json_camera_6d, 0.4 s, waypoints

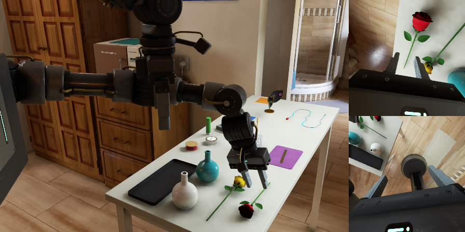R -26 -7 656, 3 93 36, 12 35 -93, 110. L 248 203 973, 36 84 41, -81 6 58, 40. Camera 613, -3 -93 -36
{"right": {"position": [-0.026, -0.007, 0.656], "rotation": [0.992, -0.070, 0.101, 0.119, 0.350, -0.929], "gripper": 0.110}, "left": {"position": [0.248, 0.203, 0.973], "rotation": [-0.463, 0.545, -0.699, -0.810, 0.060, 0.583], "gripper": 0.040}}

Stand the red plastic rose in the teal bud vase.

{"right": {"position": [-0.026, -0.007, 0.656], "rotation": [0.992, -0.070, 0.101, 0.119, 0.350, -0.929], "gripper": 0.110}, "left": {"position": [0.250, 0.250, 0.989], "rotation": [-0.463, 0.544, -0.700, -0.811, 0.060, 0.582], "gripper": 0.018}}
